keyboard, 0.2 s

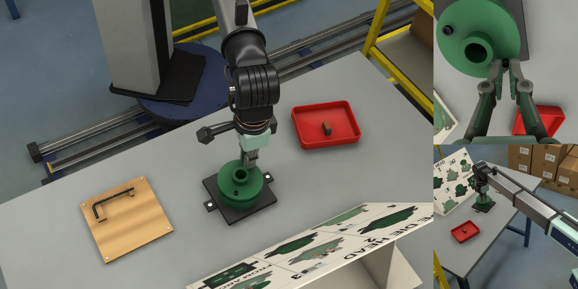R 71 866 553, 0 100 0, -31 0 95, 8. Base. Camera 944, 1 83 56, 100 -1 0

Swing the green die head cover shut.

> s1 e8 x8
